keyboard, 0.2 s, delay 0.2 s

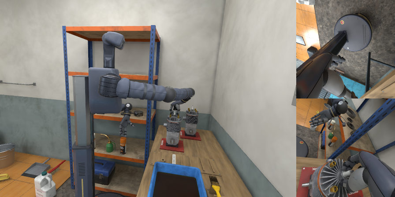R 233 329 1131, 0 100 3, -74 -2 67, 19, tips 15 29 125, 23 63 125, 6 63 125, -10 40 66, -21 39 59. L -133 483 1113, 42 40 -81, 60 -80 -9, 96, tips 15 12 123, 21 -106 124, 4 -106 125, -13 -107 122, -28 -104 102. Base. Camera 602, 1 18 98, 100 -5 0

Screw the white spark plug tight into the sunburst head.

R> f1 e10 x18 middle 1 -1 0 ring 0 0 -2 little 1 0 -1
